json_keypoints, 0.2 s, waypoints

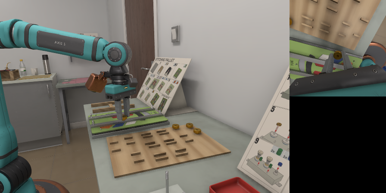R 450 -391 79, 1 0 -100, -98 -21 -1, 26. Camera 112 -980 310, 58 78 -24, 79 -61 -4
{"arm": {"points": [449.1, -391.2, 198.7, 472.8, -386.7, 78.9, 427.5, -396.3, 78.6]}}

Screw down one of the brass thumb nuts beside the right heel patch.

{"arm": {"points": [411.3, -339.8, 198.5, 430.2, -331.4, 78.5, 392.1, -347.9, 78.5]}}
